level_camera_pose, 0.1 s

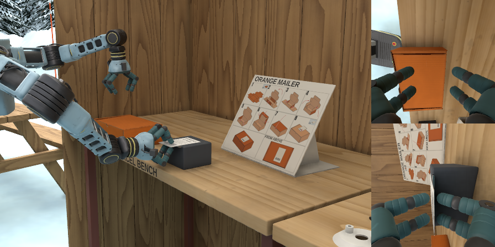R -44 355 1388, 83 7 56, -6 100 -4, 9, tips 19 -12 109, 19 13 109, -19 13 109, -19 -13 109. L -263 249 1832, 6 100 4, 81 -7 58, 57, tips 19 36 119, 19 -37 119, -19 -37 119, -19 37 119. Base. Camera 1289, 0 20 98, 100 0 0
R489589597583507556494600496009t500500500i500500500m500500500r500500500 L434562708506600504581493558057t500500500i500500500m500500500r500500500 B500500500

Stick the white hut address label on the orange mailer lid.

R489589597583507556494600496001t500505500i500495500m500495500r500505500 Lr500501500
